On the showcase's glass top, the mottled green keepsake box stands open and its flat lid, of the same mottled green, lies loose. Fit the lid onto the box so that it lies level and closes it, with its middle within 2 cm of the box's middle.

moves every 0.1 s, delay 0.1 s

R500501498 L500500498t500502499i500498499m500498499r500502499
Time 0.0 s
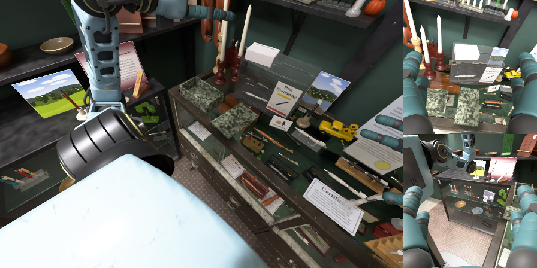C554 R576554279407507537538508592112t519434631i519566631m481566631r481434631e597590199 L504526357573529562568481429112t519566631i519434631m481434631r481566631e433580331

Lt500510495i500490495m500490495r500510495
hold
L499501499
R499500499
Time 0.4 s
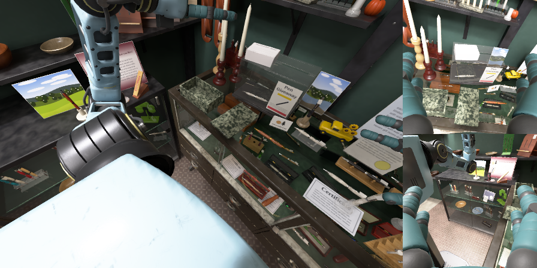C554 R576554279407507537538508592112t519434631i519566631m481566631r481434631e597590199 L504526357573529561568481429112t519575626i519425627m481425627r481575627e433580331

Lt500501500
Li500499500m500499500r500501500
hold
hold
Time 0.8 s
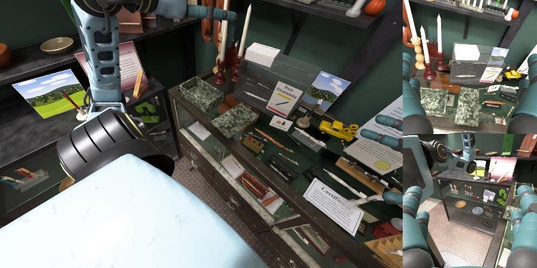C554 R576554279407507537538508592112t519434631i519566631m481566631r481434631e597590199 L504526357573529561568481429112t519576626i519424626m481424626r481576626e433580331

hold
hold
hold
L499500497
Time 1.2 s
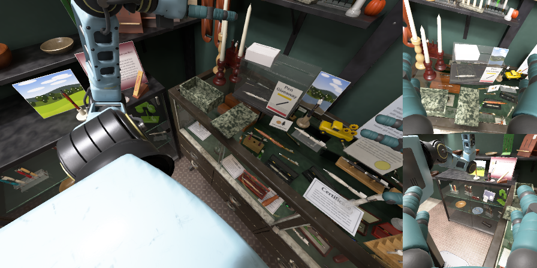C554 R576554279407507537538508592112t519434631i519566631m481566631r481434631e597590199 L504526357573529561568481429112t519576626i519424626m481424626r481576626e433580331

hold
hold
hold
L500502498
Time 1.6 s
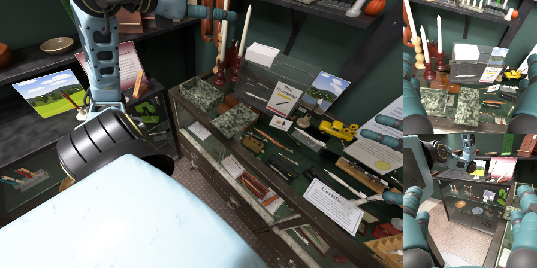C554 R576554279407507537538508592112t519434631i519566631m481566631r481434631e597590199 L504526357573529561568481429112t519576626i519424626m481424626r481576626e433580331

L504507501499500502500
L508513505498501504500
L515521511497501507500
L520529517495502509500
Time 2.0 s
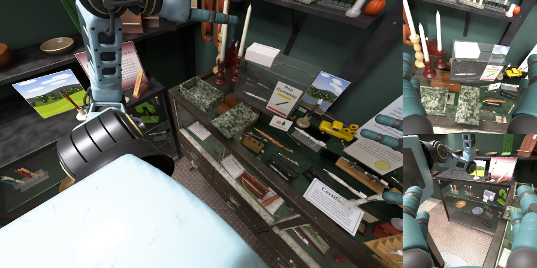C554 R576554279407507537538508592112t519434631i519566631m481566631r481434631e597590199 L506530359572534560568482429112t519576626i519424626m481424626r481576626e433580331

L525537520494502511500
L529544521493503512500
L531548518493503512500
R500501498 L531551515493503512500
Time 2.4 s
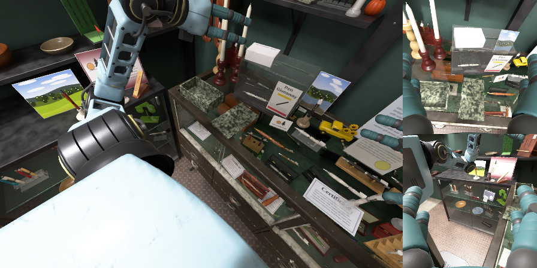C554 R576554279407507537538508592112t519434631i519566631m481566631r481434631e597590199 L516544366569548555568486428112t519576626i519424626m481424626r481576626e430578331

L529553511494502513500
L527555505494502513500
L524557498494502512500
L521558493493503512500
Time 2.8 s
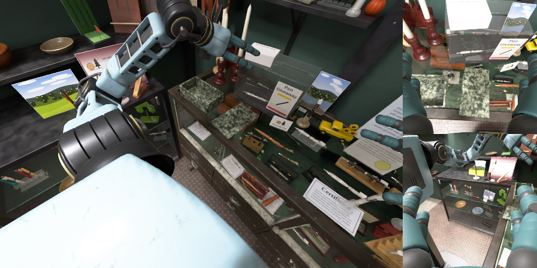C554 R576554279407507537538508592112t519434631i519566631m481566631r481434631e597590199 L526563369561562549568491427112t519576626i519424626m481424626r481576626e429572332

L519558489493503512500
L517558487493503512500e502466511
L515559490493502513500e511486512
L514560493492502513500e524515510
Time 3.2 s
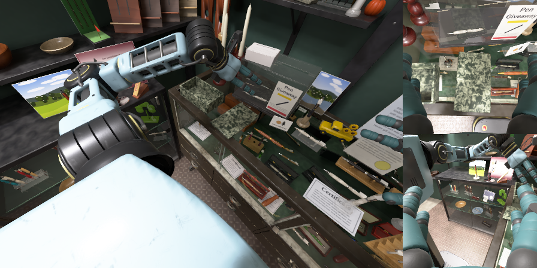C554 R576554278407507537538508592112t519434631i519566631m481566631r481434631e597590199 L532584365553574541567494426112t519576626i519424626m481424626r481576626e430563336

L516560497492503513500
L518559498492504513500
L517555499493503513500
L514549500494503512500
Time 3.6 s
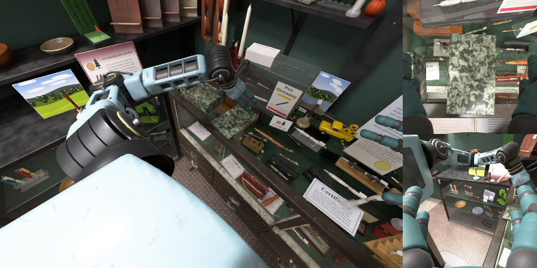C554 R576554279407507537538508592112t519434631i519566631m481566631r481434631e597590199 L538605365541585532565497424112t519576626i519424626m481424626r481576626e441576337

L510539500496502509500
L506529500497501506500
L502517499
hold
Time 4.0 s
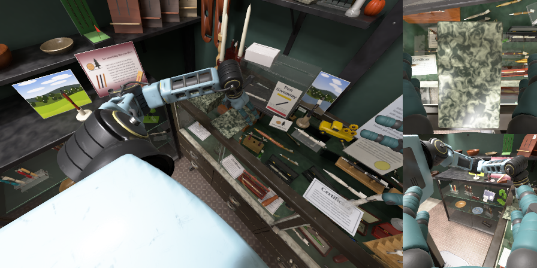C554 R576554278407507537538508592112t519434631i519566631m481566631r481434631e597590199 L541617365534590527563500423112t519576626i519424626m481424626r481576626e448581337

hold
L500500499500500500500
L500500499
L500501499
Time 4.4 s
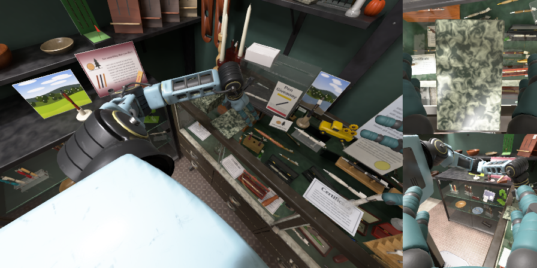C554 R576554278407507537538508592112t519434631i519566631m481566631r481434631e597590199 L541617365533590527563500423112t519576626i519424626m481424626r481576626e448581337

L500507499
L500512499
L500515499
L500514499
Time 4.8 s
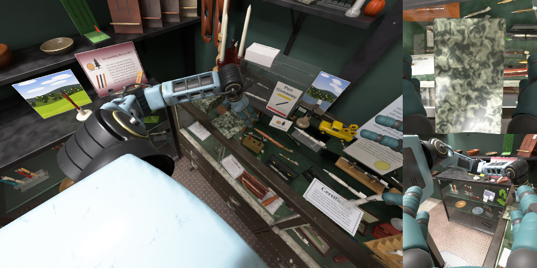C554 R576554279407507537538508592112t519434631i519566631m481566631r481434631e597590199 L541620365533590527563500423112t519576626i519424626m481424626r481576626e448582337

L500513499
L499511499
L499508499
hold
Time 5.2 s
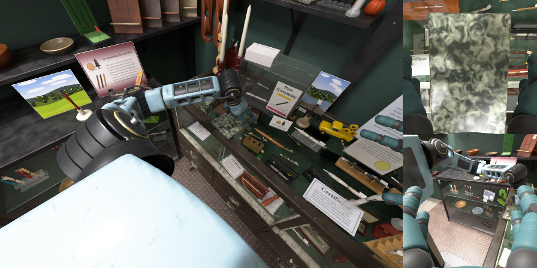C554 R576554278407507537538508592112t519434631i519566631m481566631r481434631e597590199 L541624365533590527563500423112t519576626i519424626m481424626r481576626e448583336

hold
hold
hold
Lm500510505r500490505
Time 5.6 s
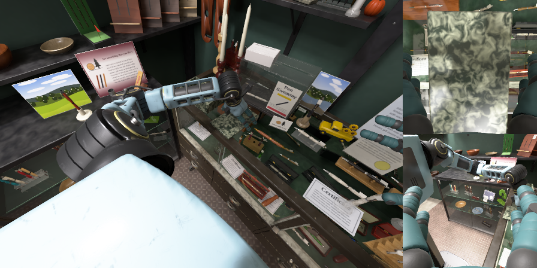C554 R576554278407507537538508592112t519434631i519566631m481566631r481434631e597590199 L541624365533590527563500423112t519576626i519424626m481424626r481576626e448583336

Lm500507503r500493503
Lm500515506r500485506
Lm500515506r500485506
Lm500515505r500485505
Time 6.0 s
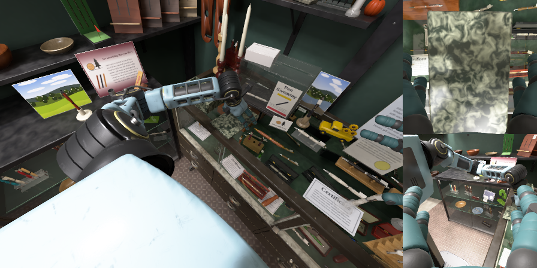C554 R576554278407507537538508592112t519434631i519566631m481566631r481434631e597590199 L541624365533590527563500423112t519576626i519424626m481436632r481564632e447583336

Lm500515504r500485504
Lm500515504r500485504
hold
hold
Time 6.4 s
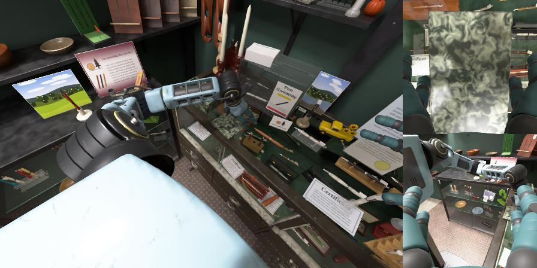C554 R576554279407507537538508592112t519434631i519566631m481566631r481434631e597590199 L541624365533590527563500423112t519576626i519424626m481437632r481563632e448583336

L500494499
L500487499500498500500
L500479499500493500500
L500474498500488500500
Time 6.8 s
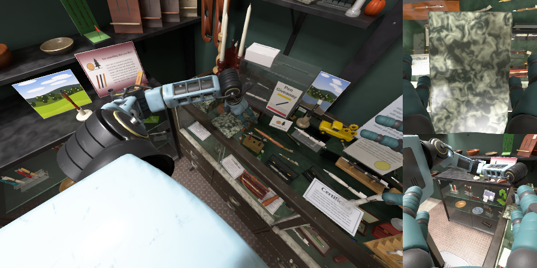C554 R576554279407507537538508592112t519434631i519566631m481566631r481434631e597590199 L541621365532590528565500424112t519576626i519424626m481437632r481563632e448582337

L500469498500483500500
L500466498501480500500
L497464499500478500500e522501505
L493466498500477500500
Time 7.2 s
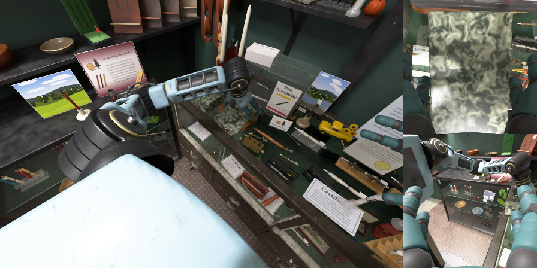C554 R576554278407507537538508592112t519434631i519566631m481566631r481434631e597590199 L541609365526590535581500441112t519576626i519424626m481437632r481563632e454582338

L484472499500477500500e508494505
L475480501500477500500e495485506
L469490506500477501500e485478507
L467497511500477501500e482478506
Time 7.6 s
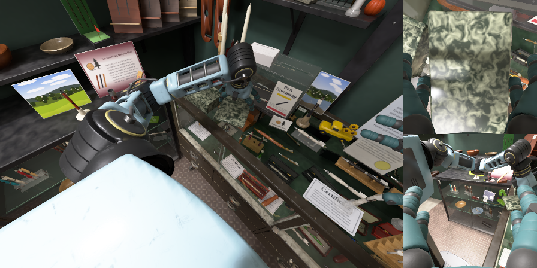C554 R575554278407507537538508592112t519434631i519566631m481566631r481434631e597590199 L533601366515590540594499466112t519576626i519424626m481437632r481563632e453578340

L468500516500477501500e485485503
L470501520500478500500e488493500
L472501523500478500500e492495500
L473501524500477500500e496494501
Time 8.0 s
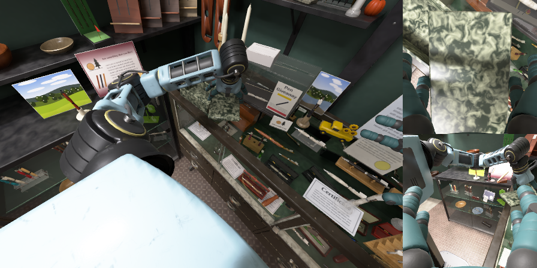C554 R576554279407507537538508592112t519434631i519566631m481566631r481434631e597590199 L523601373504590543600500492112t519576626i519424626m481437632r481563632e448574340

L474500525500477500500e498489503
L475500526500477500500e498490503
L475500527500477501500
L476501527501477501500
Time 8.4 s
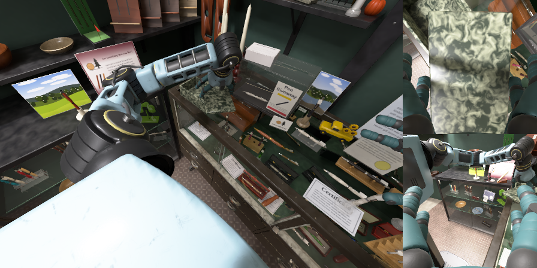C554 R576554278407507537538508592112t519434631i519566631m481566631r481434631e597590199 L513601383492591541598500521112t519576626i519424626m481437632r481563632e446570341

L476501527501478500500
L476501526501478500500e505495503
L476501526500478500500e504493503
L476502526500478500500e508494504
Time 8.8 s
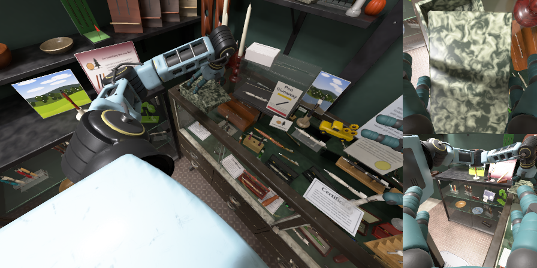C554 R576554278407507537538508592112t519434631i519566631m481566631r481434631e597590199 L505602392480591537589500546112t519576626i519424626m481437632r481563632e447569342

L479504524501479500500
L482506520501482500500
L488508513501486501500
L493509507501490500500
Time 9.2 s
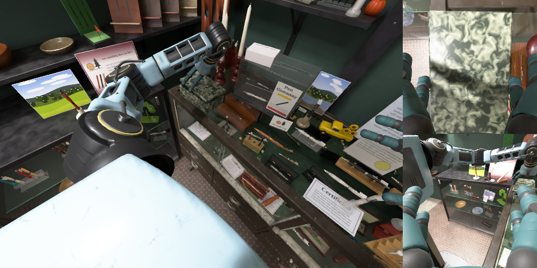C554 R576554278407507537538508592112t519434631i519566631m481566631r481434631e597590199 L498604400472591532576500566112t519576626i519424626m481437632r481563632e449569342

L497507502501494500500
hold
hold
hold
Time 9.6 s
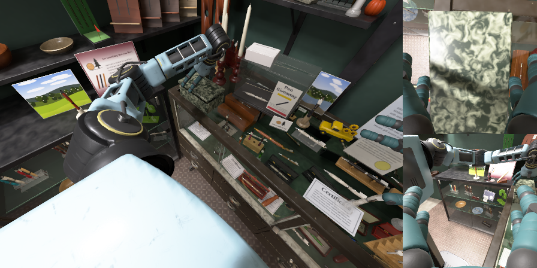C554 R576554278407507537538508592112t519434631i519566631m481566631r481434631e597590199 L497606401470590531572500570112t519576626i519424626m481437632r481563632e450570342

hold
L500501498
L501503497
L501505497
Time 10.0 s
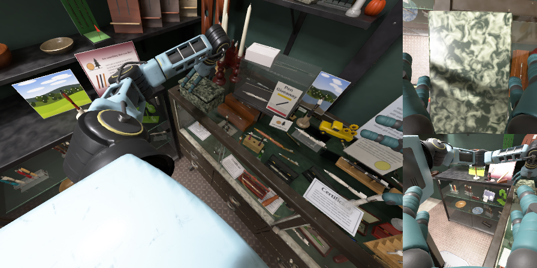C554 R576554278407507537538508592112t519434631i519566631m481566631r481434631e597590199 L497606401470590531572500569112t519576626i519424626m481437632r481563632e450570342

L501506497
L500506497
L500506497
L500505498
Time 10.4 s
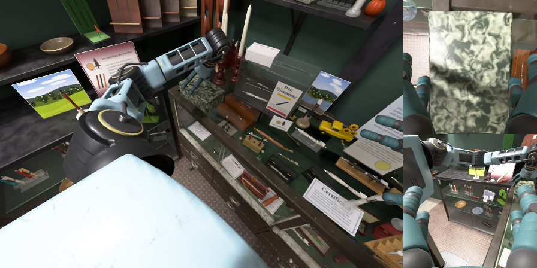C554 R576554278407507537538508592112t519434631i519566631m481566631r481434631e597590199 L498608401471590531572500569112t519576626i519424626m481437632r481563632e450570342

L500505498
hold
hold
hold
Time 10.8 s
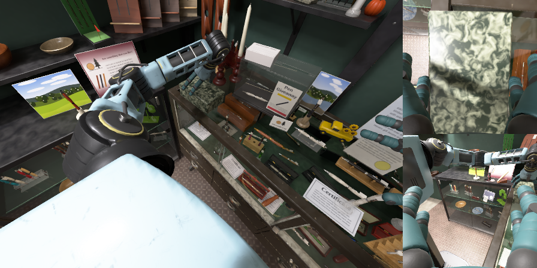C554 R576554278407507537538508592112t519434631i519566631m481566631r481434631e597590199 L498610401470590531572500569112t519576626i519424626m481437632r481563632e450571342

Lm500491496r500509496
Lm500487494r500513494
Lm500486493r500514493
L499501499
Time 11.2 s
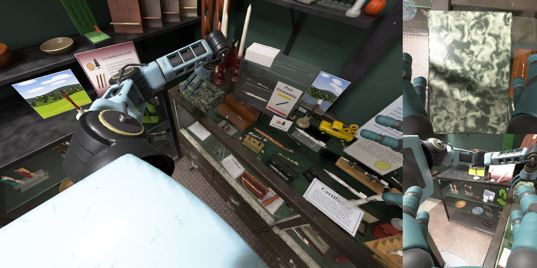C554 R576554279407507537538508592112t519434631i519566631m481566631r481434631e597590199 L498610401471590531572500569112t519576626i519424626m481426628r481573628e450571342

Lm500498499r500502499
Lm500501501r500499501
L500500498m500502501
Lm500502501
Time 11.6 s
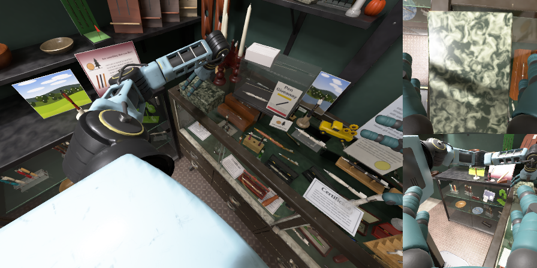C554 R576554278407507537538508592112t519434631i519566631m481566631r481434631e597590199 L498610401471590531572500569112t519576626i519424626m481424627r481575627e450571342

hold
Lr500499500
hold
hold
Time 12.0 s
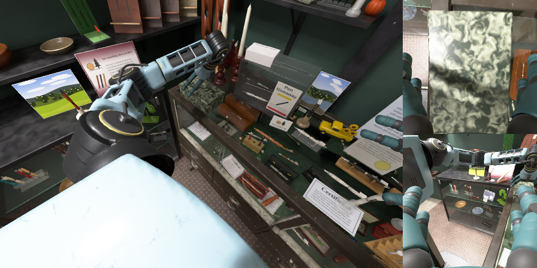C554 R576554278407507537538508592112t519434631i519566631m481566631r481434631e597590199 L498610401471590531572500569112t519576626i519424626m481425627r481574627e450571342

L500493499
L500485499
L499474497500500501500e502488504
L498466494501500501500e500483505
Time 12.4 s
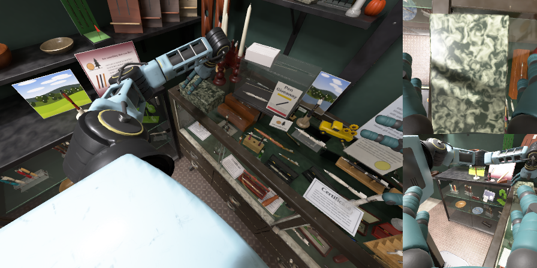C554 R576554278407507537538508592112t519434631i519566631m481566631r481434631e597590199 L498605401470590531572500569112t519576626i519424626m481425627r481574627e450569343

L497458487501500501500e496477505
L494456478501500501500e491476503
L492461470501500501500e484475500
L491470467501500501500e483472499
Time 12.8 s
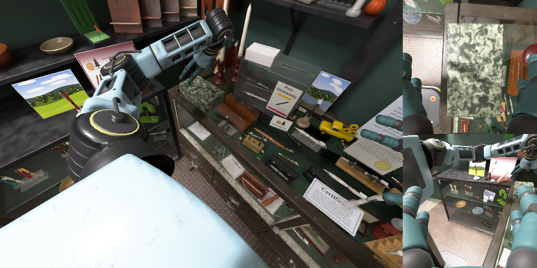C554 R576554278407507537538508592112t519434631i519566631m481566631r481434631e597590199 L496591395470589533572499569112t519576626i519424626m481425627r481574627e446561343

L492480471e484475498
L493487477500500501500e489481498
L496494486e495489499
hold
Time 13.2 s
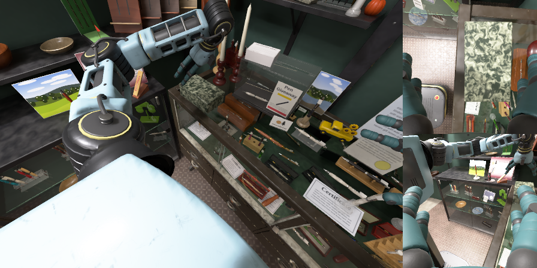C554 R576554279407507537538508592112t519434631i519566631m481566631r481434631e597590199 L494585387469589534573499569112t519576626i519424626m481425627r481574627e441553343

L499500497
hold
hold
hold
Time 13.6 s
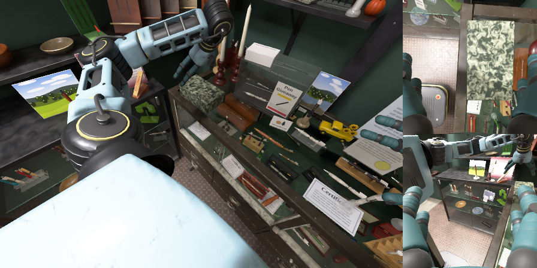C554 R576554278407507537538508592112t519434631i519566631m481566631r481434631e597590199 L494585386469589534573500569112t519576626i519424626m481425627r481574627e441553342

hold
hold
hold
hold
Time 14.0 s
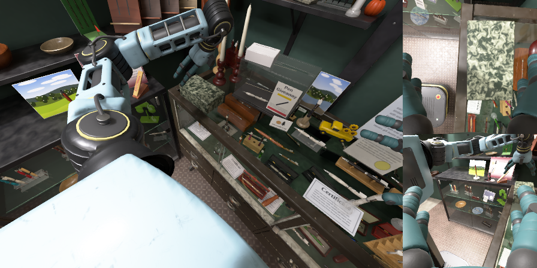C554 R576554279407507537538508592112t519434631i519566631m481566631r481434631e597590199 L494585386469589534572500569112t519576626i519424626m481425627r481574627e441553343

hold
hold
hold
hold
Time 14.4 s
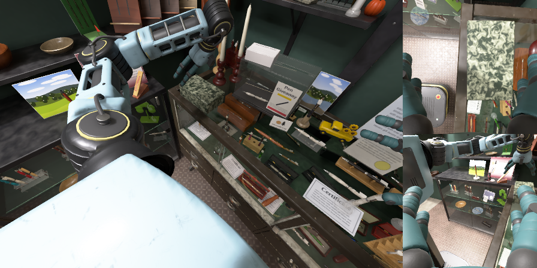C554 R576554278407507537538508592112t519434631i519566631m481566631r481434631e597590199 L494585386469589534572500569112t519576626i519424626m481425627r481574627e441553343

hold
hold
hold
hold
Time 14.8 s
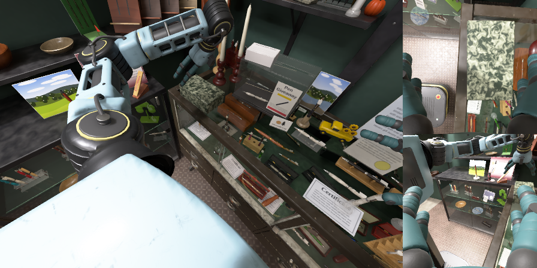C554 R576554278407507537538508592112t519434631i519566631m481566631r481434631e597590199 L494585386469589533572500569112t519576626i519424626m481425627r481574627e441553343

done
